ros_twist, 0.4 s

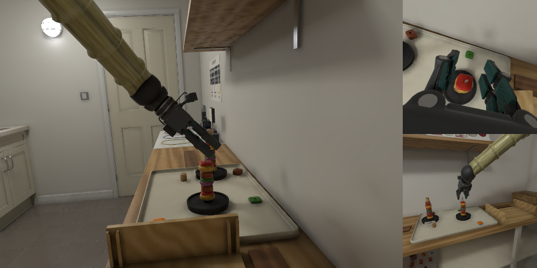R 836 -68 185, 70 -8 -71, -12 -99 0, 50. Camera 656 -751 343, 22 96 -17, 97 -24 -5

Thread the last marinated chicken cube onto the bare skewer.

twist: {linear: {x: 0.176, y: 0.057, z: -0.027}, angular: {x: 0.01, y: 0.07, z: 0.48}}
gripper: {position: 0.042}
